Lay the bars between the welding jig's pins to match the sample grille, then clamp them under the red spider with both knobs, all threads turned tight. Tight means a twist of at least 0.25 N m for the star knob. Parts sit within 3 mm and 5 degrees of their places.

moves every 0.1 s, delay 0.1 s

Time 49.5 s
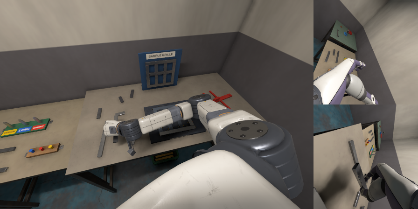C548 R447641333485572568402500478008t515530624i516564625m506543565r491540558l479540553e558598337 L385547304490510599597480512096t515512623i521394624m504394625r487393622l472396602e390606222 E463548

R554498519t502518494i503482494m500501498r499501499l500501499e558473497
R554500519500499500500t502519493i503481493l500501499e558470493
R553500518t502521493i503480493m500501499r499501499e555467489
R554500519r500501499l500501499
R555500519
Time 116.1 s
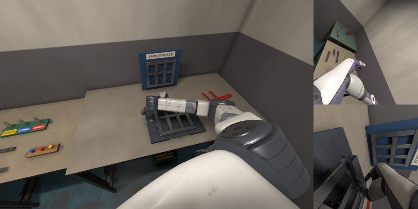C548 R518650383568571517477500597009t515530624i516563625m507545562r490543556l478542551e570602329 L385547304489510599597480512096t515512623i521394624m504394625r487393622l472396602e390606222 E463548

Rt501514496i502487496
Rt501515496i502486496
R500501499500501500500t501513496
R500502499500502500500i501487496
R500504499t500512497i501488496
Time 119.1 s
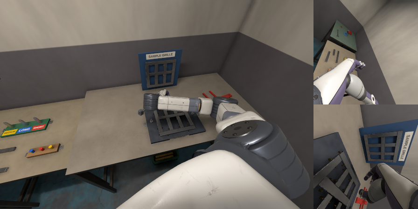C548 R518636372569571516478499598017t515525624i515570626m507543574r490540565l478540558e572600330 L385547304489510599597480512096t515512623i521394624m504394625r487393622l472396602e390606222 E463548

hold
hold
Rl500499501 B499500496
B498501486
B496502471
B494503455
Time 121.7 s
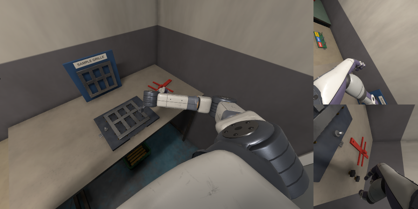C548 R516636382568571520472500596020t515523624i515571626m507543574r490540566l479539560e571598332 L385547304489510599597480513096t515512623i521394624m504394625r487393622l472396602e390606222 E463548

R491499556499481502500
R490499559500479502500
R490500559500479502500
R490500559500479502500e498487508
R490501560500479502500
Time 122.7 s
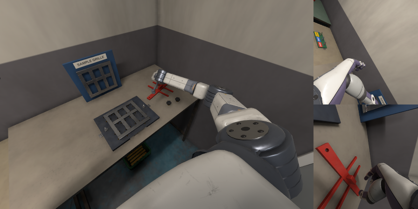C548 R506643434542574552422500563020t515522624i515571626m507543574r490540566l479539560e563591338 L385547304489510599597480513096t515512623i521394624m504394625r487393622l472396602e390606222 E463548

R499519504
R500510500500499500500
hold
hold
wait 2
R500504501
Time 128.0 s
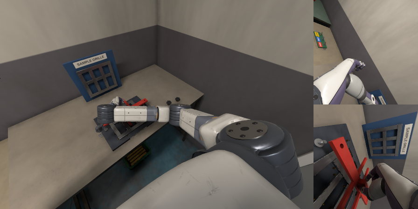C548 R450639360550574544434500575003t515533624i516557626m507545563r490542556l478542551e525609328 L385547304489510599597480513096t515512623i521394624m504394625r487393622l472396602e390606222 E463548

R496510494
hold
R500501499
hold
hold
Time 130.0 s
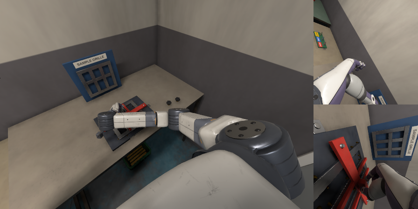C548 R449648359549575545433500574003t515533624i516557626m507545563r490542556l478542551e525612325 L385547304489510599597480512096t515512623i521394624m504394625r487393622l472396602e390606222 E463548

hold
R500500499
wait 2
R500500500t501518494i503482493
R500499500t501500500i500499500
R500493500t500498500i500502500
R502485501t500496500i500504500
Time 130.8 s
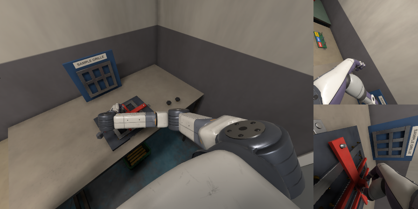C548 R449648359549575545433500574006t516531625i516559626m507545563r490542556l478542551e525612325 L385547304489510599597480512096t515512623i521394624m504394625r487393622l472396602e390606222 E463548

R509474504t499491499i499511499m500500502r500499502l500499501
R518469508498499501500t500499500i500503500m500499505r500498503e518488514
R534474516494498504500t500490500i499512500m500499504r500499506l501498505e541488517
R549484523491496508500t500490500i500511500m500497505l501499504e562489515
R559493527488495510500m500498504r500500503l500500505e577489510
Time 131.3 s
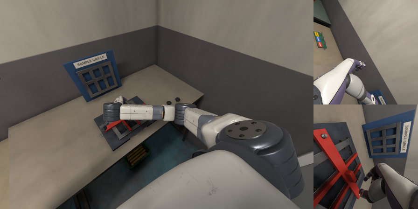C548 R461637364544580541431501572022t515521624i515572626m507543568r490541561l479540555e540608331 L385547304490510599597480512096t515512623i521394624m504394625r487393622l472396602e390606222 E463548

R559496528487494511500t500495500m499500506r500500502l500499504e578483504
R558498527486494511500r500500502l500499504e577477499
R558499527486494511500r500500502e576470495
R558499527487494511500m500501501r500500502e571464492
R558499527487495511500r500500502
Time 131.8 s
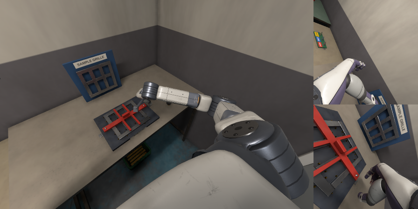C548 R489636377524594525423503564029t515516624i515577626m506543574r490541564l478539559e577595331 L385547304490510599597480512096t515512623i521394624m504394625r487393622l472396602e390607222 E463548

R558500527486495512500
R558502527486494512500
R554508526487494511500
R548516524488495510500
R534525518492497508500
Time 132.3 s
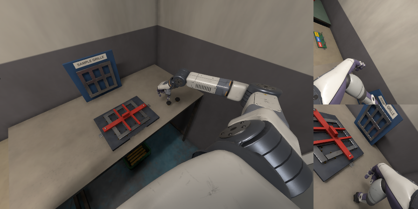C548 R515639390505600505417501555029t515516624i515577626m506544574r490541566l478539559e597577325 L385547304490510599597480512096t515512623i521394624m504394625r487393622l472396602e390606222 E463548

R521529511495498505500
R509527503
R503519501
R500510499
hold
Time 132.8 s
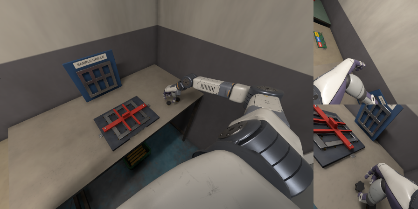C548 R521650392500600500416500554029t515516624i515577626m506544574r490541566l478539559e597580324 L385547304489510599597480512096t515512623i521394624m504394625r487393622l472396602e390606222 E463548

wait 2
R500500500
R500502500
R501506501
R501510501
R501513501499500501500
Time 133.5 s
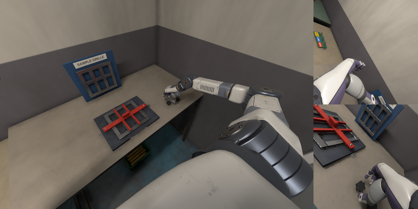C548 R521651393500600500416500554029t515516624i515577626m506544574r490541566l478539559e597581324 L385547304489510599597480512096t515512623i521394624m504394625r487393622l472396602e390606222 E463548

R500513501t500503500i500497500
R500511501t501508499i501491499m500500499r500500499l501500499
R500507500t500503500i500496500m500500501r500499500l501500500
Ri500501500m500500501r500500501
R500501500m500500501r500500501
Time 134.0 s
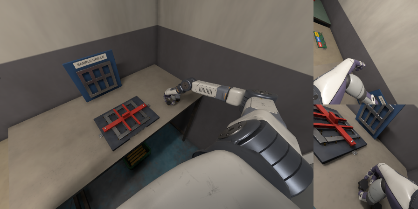C548 R521656393500600499416500554022t516521624i516572625m506543574r490540565l479539559e596584324 L385547304489510599597480512096t515512623i521394624m504394625r487393622l472396602e390606222 E463548

hold
Rt500504500i500495500
Rt500505500
Rt500505500
Rt500504500i500495500
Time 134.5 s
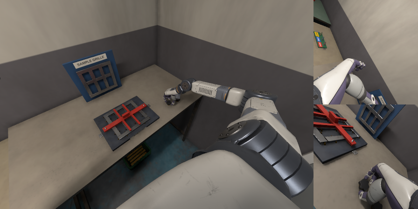C548 R521656393500600500416500554019t515523624i516570626m506543575r490540566l479539559e595584324 L385547304489510599597480512096t515512623i521394624m504394625r487393622l472396602e390606222 E463548

Rt500504500i500495500
Rt500501500i500498500
Rt500507498i500493498m500500498r500500499l500500499
Rt501513496i501487496m500500497r500500497l500500497
Rt501517495i502483495m500500497
Rm500500497r500500497
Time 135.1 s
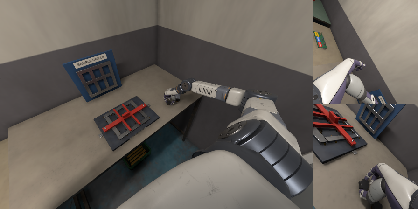C548 R521656393500600500416500554015t515525624i515567625m506544572r490540564l479539557e595584324 L385547304489510599597480512096t515512623i521394624m504394625r487393622l472396602e390606222 E463548

R500496500t501517496m500500497r500500497l501501497
R500490500m500500497
R499480500m500500497r500500497
R499469499500499500500m500500497r500500497l500500498
R492461495500498500500
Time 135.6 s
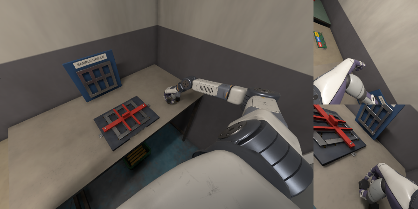C548 R521649393500600500416500554015t515526624i515568625m506544567r490540560l479540554e597581324 L385547304489510599597480512096t515512623i521394624m504394625r487393622l472396602e390606222 E463548

R482458489500496500500m500500497r500501497l500500498
R468465482500493500500
R459476477500490500500
R452489473500488500500m500501498r499501499l500501499
R451497472500487500500
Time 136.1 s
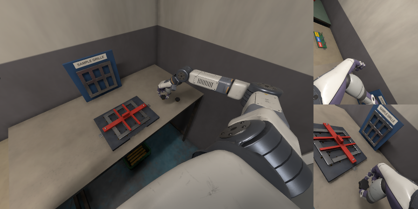C548 R506635384500600500409500542015t515526624i515568625m506544564r490541557l479540552e594580327 L385547304489510599597480513096t515512623i521394624m504394625r487393622l472396602e390606222 E463548

R449499471500487500500
R450500471499487500500r500502499l500501499
R450500471499487500500e468519512
R450501471500487500500
R450500471500487500500
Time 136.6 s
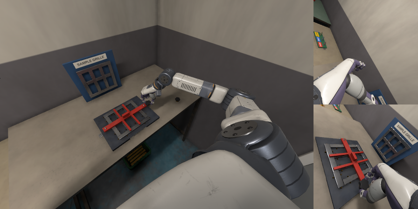C548 R481635370500600500402500521015t515526624i515568625m506545563r490543556l478542550e579591332 L385547304489510599597480513096t515512623i521394624m504394625r487393622l472396602e390606222 E463548

R449500471500487500500
R450499471500487501500
R450500471500487501500
R451500471500488500500
R450500472500488500500
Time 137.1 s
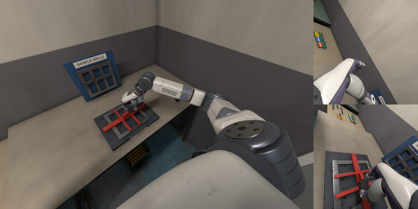C548 R457635355500600500400500499015t515526624i515568625m506545563r490543556l478542550e558598336 L385547304489510599597480513096t515512623i521394624m504394625r487393622l472396602e390606222 E463548

R449500471500487500500
R450500471500487500500
R452501472500489501500
R454504474500491501500
R461509478500493500500
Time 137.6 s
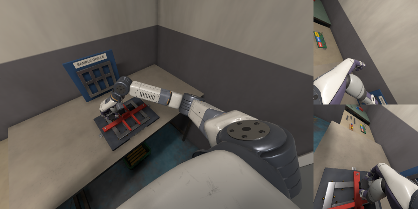C548 R432635341500600499402500480015t515526624i515568625m506545563r490543556l478542550e535601335 L385547304489510599597480513096t515512623i521394624m504394625r487393622l472396602e390606222 E463548

R470514483
R482518489
R492517495500500501500
R499512499
hold
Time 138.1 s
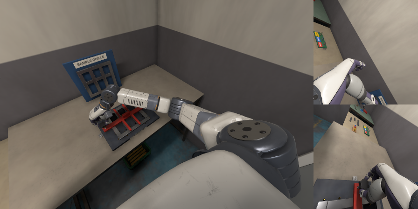C548 R424642336500600499403500476015t515526624i515568625m506545563r490543556l478542550e526604332 L385547304489510599597480512096t515512623i521394624m504394625r487393622l472396602e390606222 E463548

hold
hold
hold
R500501501
hold
R500503501
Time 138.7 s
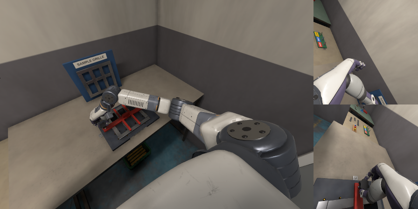C548 R424643336500600500403500476015t515526624i515568625m506545563r490543556l478542550e527604332 L385547304489510599597480512096t515512623i521394624m504394625r487393622l472396602e390606222 E463548

R500503500
R500503500
R500503500
R500503500
R501504500
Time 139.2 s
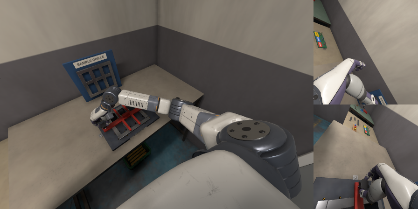C548 R424644336500600499403500476015t515526624i515568625m506545563r490543556l478542550e527605332 L385547304489510599597480512096t515512623i521394624m504394625r487393622l472396602e390606222 E463548

R500503500
R500503500
R500502500
R500502500
hold
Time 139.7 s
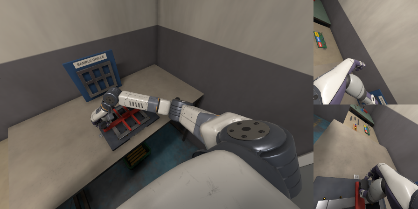C548 R424646336500600499403500476015t515526624i515568625m506545563r490543556l478542550e527605331 L385547304489510599597480512096t515512623i521394624m504394625r487393622l472396602e390606222 E463548

hold
R500502500500517499500
R500502500500535499500
R500501500500546500500
R500501500500546500500
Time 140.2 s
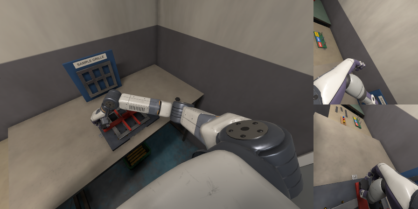C548 R424646336500600499401500513015t514526624i515568625m506545563r490543556l478542550e529609329 L385547304489510599597480512096t515512623i521394624m504394625r487393622l472396602e390606222 E463548

R500502500500547500500
R500502500500547500500
R500501500501547500500
R500501500501544500500
R500499500501529500500
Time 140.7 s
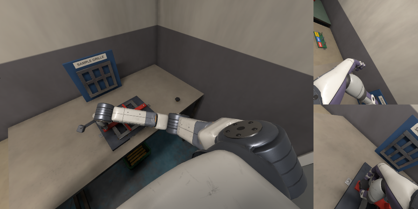C548 R424646336499600500438500578015t514526624i515568625m506545563r490543556l478542550e521617318 L385547304489510599597480513096t515512623i521394624m504394625r487393622l472396602e390606222 E463548

R500497500500513499500
hold
Rt504517496
hold
hold
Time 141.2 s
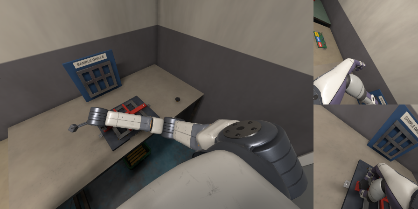C548 R424646336500600499447500585015t514526624i515568625m506545563r490543556l478542550e518618316 L385547304489510599597480513096t515512623i521394624m504394625r487393622l472396602e390606222 E463548

R500498500t502509498i501492498
Rt499500500i500499500
Rt500498500i500502500
Rt500496500i500504500
Rt500494500i500507500m500499503r500499502l500499501
Rt501494500m500500506r500496504l501498505
Rt501497500i500503500m500500506r500499505l500499504
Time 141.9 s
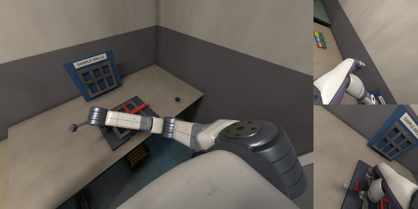C548 R424645336500600500447500585024t514520624i515574626m506544564r490543557l478541551e518617317 L385547304489510599597480512096t515512623i521394624m504394625r487393622l472396602e390606222 E463548

Rm500500506r500499503l501498504
R502501498m500499505r500501505l500499504
R505502494m500499504l501499504
R510502493500499500500m500500503l500501503e511502501
R516501496500498500500r500500502l500500502e518502504
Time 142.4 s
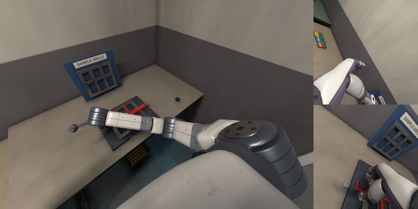C548 R425645335500600500447500585026t515518624i515576626m506543573r490541564l479539558e520618316 L385547304489510599597480512096t515512623i521394624m504394625r487393622l472396602e390606222 E463548

R520501497500497500500l500500501
R521501491500497500500i500494500r500499501
R515501484500497500500i500493499r500499501
R507501478499497500500i500491499
R496500478499496500500i501491499
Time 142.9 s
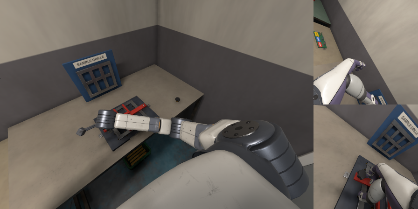C548 R433646331499600500444499583028t515518624i514579625m506544574r490540566l478539559e528620316 L385547304489510599597480512096t515512623i521394624m504394625r487393622l472396602e389606222 E463548

R486500481499496500500i502492500
R479501489500496500500
R477502500500496499500i501501501
R481502510500496499500i501504501
R488501518500496500500i500507501
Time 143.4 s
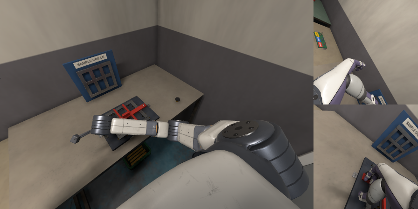C548 R426646326500600500439500579022t515518624i516567625m506544574r490540566l478539559e521620316 L385547304489510599597480513096t515512623i521394624m504394625r487393622l472396602e390606222 E463548

R497501522500497500500i499509501
R506501524500497500500i499511501
R516501521500498500500i498511501e518495512
R525502516500498500500i497507500
R526501503500498500500
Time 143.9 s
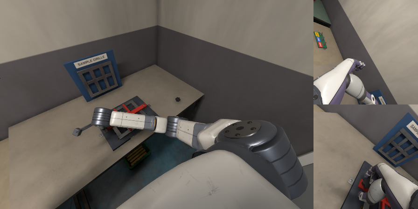C548 R427646335499600500434500575029t515519624i517581626m506544574r490540566l478539559e527617320 L385547304489510599597480512096t515512623i521394624m504394625r487393622l472396602e391606222 E463548

R522501491500497500500i498496499
R513500482500497500500i499494499
R503501478500497499500i500492499
R493500479499497500500i501491500
R483500481499496500500i502492500
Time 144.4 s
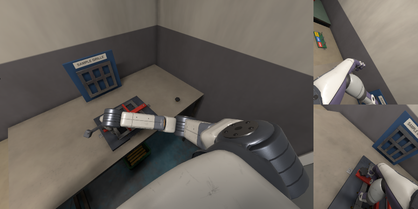C548 R434646330500600500432500573027t515518624i513577625m506544574r490540566l478539559e531619318 L385547304489510599597480512096t515512623i521394624m504394625r487393622l472396602e389606222 E463548

R477501490500495500500
R476501501500495499500i501502501
R482501513500496500500i500505501
R489501521499497500500i500506501
R499501524500497500500i499508501
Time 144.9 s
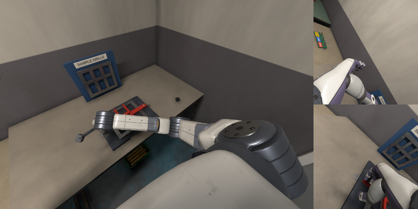C548 R426646328500600500427500568023t515519624i516569625m506544574r490540566l478539559e525618319 L385547304489510599597480513096t515512623i521394624m504394625r487393622l472396602e390606222 E463548

R508501524500498500500i498509501
R518501521501498500500i498507501
R524502513500498500500i498500500
R524501501500497500500i498496500
R519501489500497500500i499494499e519501503
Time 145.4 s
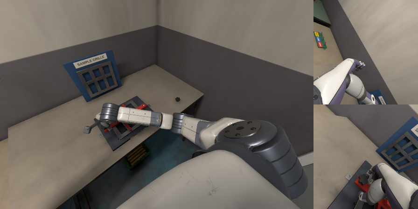C548 R431647336499600500423500564030t515519624i515583626m506544574r490540566l478539559e532617321 L385547304489510599597480512096t515512623i521394624m504394625r487393622l472396602e390606221 E463548

R511500481500497500500i500492499e512501500
R502500478500497500500i501491499
R491500478499496500500i502491499
R482500482499495500500
R478501493500496499500
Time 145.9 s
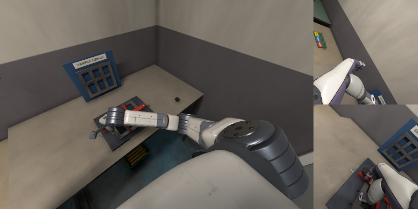C548 R433647328499600499420499560024t515518624i514570624m506544574r490540566l478539559e532618321 L385547304489510599597480512096t515512623i521394624m504394625r487393622l472396602e389607222 E463548

R477501504500496499500i501504501
R483501514500497500500i500506502
R490501522500497500500i500507502
R500501525500497500500i499508501
R509501526501497500500i498508501
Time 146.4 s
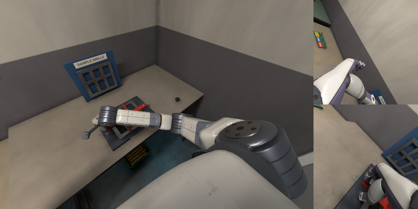C548 R425647331499600499416500554024t515519624i517571625m506544574r490540566l478539559e528615323 L385547304489510599597480512096t515512623i521394624m504394625r487393622l472396602e390607222 E463548

R519502521501498500500i498505500
R523501510500498500500i498498500
R523501498500498500500i498495499
R518500488500497499500i499492499
R509500481500497499500i500491499
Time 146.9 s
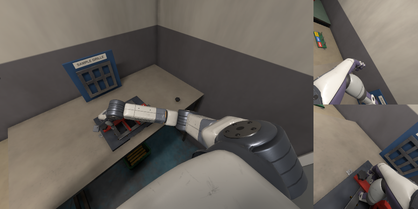C548 R433647336499600500414499551030t515518624i513583626m506544574r490540566l478539559e537615324 L385547304489510599597480512096t515512623i521394624m504394625r487393622l472396602e390606221 E463548

R499500478499496500500i502491500
R489500478499496500500i502493500
R481501484500496500500
R477501495500496500500
R478502506500496500500i500505501
